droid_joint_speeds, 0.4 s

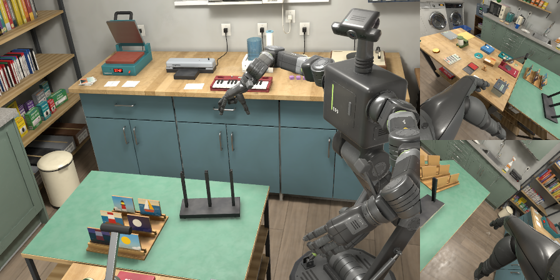R joints 72 79 -60 134 59 -96 80, 374 -351 318, 0 0 -100, 85 -52 0, 96, tips 15 -12 123, 23 106 124, 6 106 125, -10 40 66, -21 39 59. L joints -67 124 64 15 145 -93 -4, 499 575 449, -2 -74 -67, -94 -21 25, 96, tips 15 12 123, 21 -106 124, 4 -106 125, -13 -107 122, -28 -104 102. Torso joints 388. Base. Camera 986 1305 1215, -24 -83 -50, -94 33 -9

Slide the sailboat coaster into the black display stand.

[0.00, -0.01, 0.00, 0.00, 0.00, 0.00, 0.00, 0.00, 0.000, 0.000, 0.000, 0.000, 0.000, 0.000, 0.000, 0.000, 0.000, 0.000, 0.000, 0.000, 0.000, 0.000, 0.000, -0.03, 0.03, 0.01, -0.07, 0.01, -0.03, -0.02, 0.00, 0.000, 0.000, 0.000, 0.000, 0.000, 0.000, 0.000, 0.000, 0.000, 0.000, 0.000, 0.000, 0.000, 0.000, 0.000, 0.000, -0.081, -0.237, 0.535]
